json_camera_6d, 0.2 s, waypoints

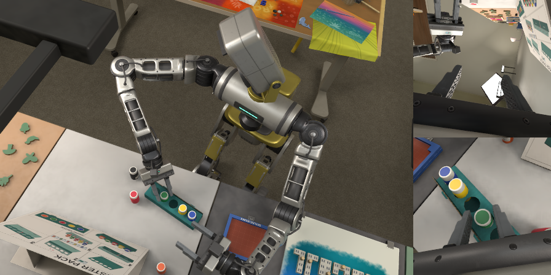R -154 210 1227, 24 90 36, -89 35 -29, 37. L -57 295 1016, -82 -52 23, -54 59 -60, 70. Base. Camera 1240, 8 -50 -86
{"right": {"position": [-0.154, 0.210, 1.227], "rotation": [0.385, 0.250, -0.888, -0.891, 0.351, -0.288], "gripper": 0.037}, "left": {"position": [-0.057, 0.295, 1.016], "rotation": [-0.173, 0.617, 0.768, -0.541, 0.592, -0.598], "gripper": 0.070}, "base": [0.000, 0.000, 0.000]}

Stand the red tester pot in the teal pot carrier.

{"right": {"position": [-0.157, 0.200, 1.215], "rotation": [0.380, 0.253, -0.889, -0.894, 0.346, -0.284], "gripper": 0.037}, "left": {"position": [-0.057, 0.295, 1.016], "rotation": [-0.178, 0.614, 0.769, -0.541, 0.591, -0.598], "gripper": 0.070}, "base": [0.001, 0.000, 0.000]}
